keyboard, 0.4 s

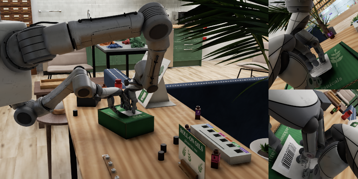R -20 480 1442, 0 100 1, -44 -1 90, 35, tips 14 25 134, 25 77 135, 7 75 135, -12 76 131. L -59 469 1404, 36 90 26, -73 44 -52, 26, tips 15 -28 134, 25 -70 136, 7 -71 136, -12 -67 131. Base. Camera 571, 0 26 97, 100 1 0

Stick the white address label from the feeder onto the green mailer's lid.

R> z17 thumb 0 1 1 index -1 -3 0 middle 0 -1 0 L> a2 f4 s3 k6 j9 z18 thumb -1 5 0 index 0 -1 0 ring 0 -2 0
